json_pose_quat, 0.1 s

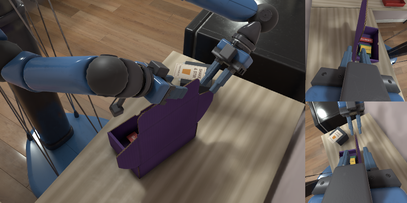R 614 72 324, 13 74 -66, 99 -17 0, 40. L 641 199 243, -13 -78 -61, -99 16 0, 26. Base. Camera 904 -321 857, -43 47 -77, 75 66 -2
{"right": {"position": [0.614, 0.072, 0.324], "rotation": [0.267, -0.695, -0.587, -0.317], "gripper": 0.040}, "left": {"position": [0.641, 0.199, 0.243], "rotation": [0.336, 0.582, -0.685, 0.282], "gripper": 0.026}, "base": [0.000, 0.000, 0.000]}

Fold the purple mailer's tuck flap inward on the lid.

{}
